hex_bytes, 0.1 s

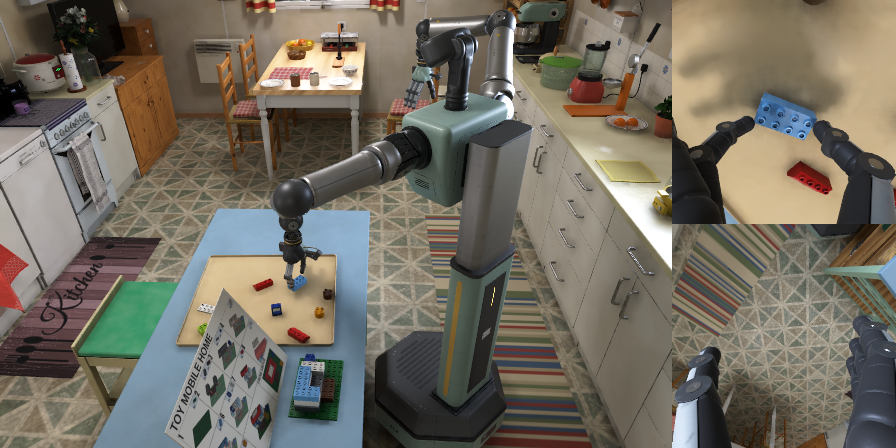R 344 716 1994, 0 100 0, -76 0 -65, 126, tips 0 -75 145, 23 74 147, 0 74 147, -23 74 147. L -166 1069 1270, 0 100 1, -39 1 -92, 59, tips 0 39 145, 23 -102 129, 0 -37 147, -23 -101 131. Base. Camera 1112, -2 56 83, 100 3 0

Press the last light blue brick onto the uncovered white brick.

80080080080080080000080080080080080080080080080080080080080080080080080080088B800800800800800800800800800800800800800800800
